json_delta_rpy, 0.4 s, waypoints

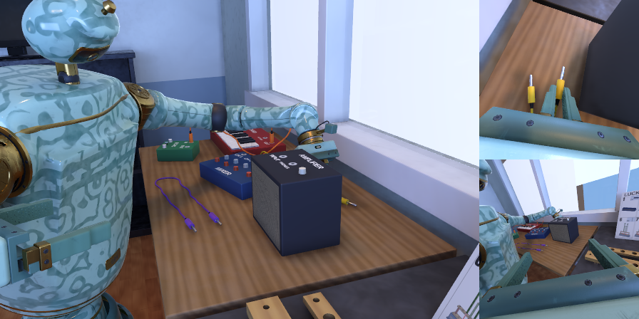R 323 -298 262, 37 92 -14, 93 -37 0, 110. L 608 320 59, 33 -50 -80, -83 -55 0, 13. Base. Camera 632 -658 471, -24 92 -32, 97 24 -5

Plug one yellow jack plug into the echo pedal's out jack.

{"right": {"position": {"x": -0.1, "y": 0.1, "z": 0.0}}, "left": {"position": {"x": -112.8, "y": 76.3, "z": 64.9}, "rotation": {"roll": 13.5, "pitch": 8.8, "yaw": 0.8}, "grip": 0.00}}
